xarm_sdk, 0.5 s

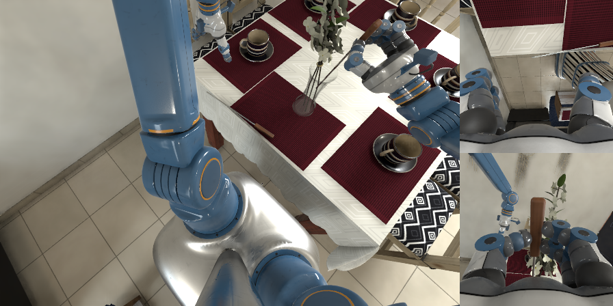R 474 119 440, 10 97 21, 95 -15 27, 10, tips 0 -18 108, 15 16 110, -15 15 110. L 380 509 241, 0 0 -100, 0 -100 0, 115, tips 0 72 116, 15 -71 117, -15 -71 117. Camera 19 41 754, 25 26 -93, 73 -68 0
right.set_servo_cartesian([474.1, 118.9, 439.8, 52.7, -70.1, -150.1])
right.set_gripper_position(78)
right.move_thumb(0.0, -17.6, 108.4)
right.move_index(15.2, 15.6, 110.5)
right.move_middle(-15.4, 15.5, 110.5)
left.set_servo_cartesian([379.7, 509.1, 240.8, -180.0, 0.0, 0.0])
left.set_gripper_position(850)
left.move_thumb(0.0, 72.0, 115.6)
left.move_index(15.2, -70.7, 117.3)
left.move_middle(-15.2, -70.7, 117.3)

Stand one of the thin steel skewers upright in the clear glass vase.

right.set_servo_cartesian([496.7, 131.5, 368.4, 52.9, -71.8, -150.5])
right.set_gripper_position(0)
right.move_thumb(0.0, -9.9, 103.3)
right.move_index(15.3, 8.2, 106.1)
right.move_middle(-15.3, 8.2, 106.1)
left.set_servo_cartesian([379.7, 509.1, 240.7, -180.0, 0.0, 0.0])
